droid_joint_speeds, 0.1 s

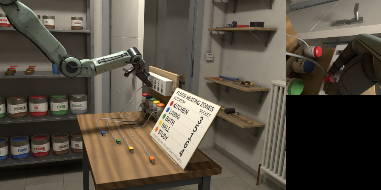R joints 21 34 70 38 -63 -100, 823 -173 222, 59 -29 -75, 49 87 5, 9, tips 19 34 148, 22 70 150, 8 54 75, -14 52 67. Torso joints 752. Base. Camera -440 -1237 504, 74 64 -21, 66 -75 3

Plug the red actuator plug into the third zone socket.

[0.00, 0.01, -0.02, 0.00, 0.01, -0.01, 0.84, 0.000, -0.015, 0.008, -0.008, 0.015, 0.004, 0.000, 0.000, 0.020, 0.000, 0.000, 0.020, 0.000, 0.000, 0.000, 0.00]
